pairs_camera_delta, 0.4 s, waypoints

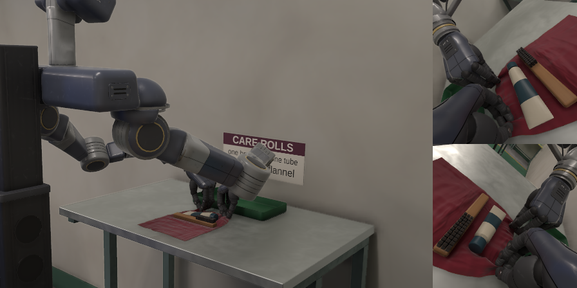R 38 229 1629, -2 98 18, -75 -13 65, 0, tips 17 42 124, 24 54 125, 7 49 125, -10 40 63, -21 39 57. L -53 216 1703, -1 99 17, -79 -12 60, 0, tips 16 -43 122, 23 -56 124, 6 -55 123, -11 -43 56, -22 -42 51. Base. Camera 521, 2 -98 -17

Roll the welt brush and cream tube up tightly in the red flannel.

R: position x=-4 y=-15 z=-7 rotation rx=+5.5 ry=+0.8 rz=-4.1 thumb thumb_x=+0 thumb_y=+14 thumb_z=-5 index index_x=-1 index_y=-5 index_z=-2 middle middle_x=-1 middle_y=-7 middle_z=-4 ring ring_x=+0 ring_y=+0 ring_z=-5 little little_x=+0 little_y=+0 little_z=-3 | L: position x=-4 y=-14 z=-8 rotation rx=+5.6 ry=+0.5 rz=-4.2 thumb thumb_x=+0 thumb_y=-6 thumb_z=-2 index index_x=-1 index_y=+4 index_z=-1 middle middle_x=+0 middle_y=+2 middle_z=+0 ring ring_x=+0 ring_y=+0 ring_z=+0 little little_x=+0 little_y=+0 little_z=+0 | base forward=+0 left=+0 turn_left=+0.0
